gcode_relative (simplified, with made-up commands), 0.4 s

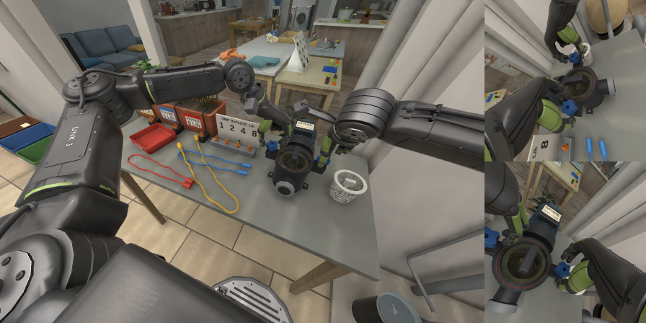R 498 -46 152, 1 1 -100, 99 -15 1, 41, tips 15 19 125, 24 75 126, 6 75 125, -10 40 66, -22 39 59. L 497 108 155, 0 0 -100, -49 87 0, 42, tips 15 -18 124, 24 -75 126, 6 -75 126, -10 -40 66, -21 -39 60. Base. Head 24 46. Camera 96 34 481, 63 28 -72, 41 -91 0

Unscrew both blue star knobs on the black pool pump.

T1 G91 G1 X0.2 Y-0.1 Z-1.4 A0.0 B0.2 C-43.4 S41.5
T2 G91 G1 X0.0 Y1.0 Z-0.3 A0.0 B0.0 C-43.7 S42.1
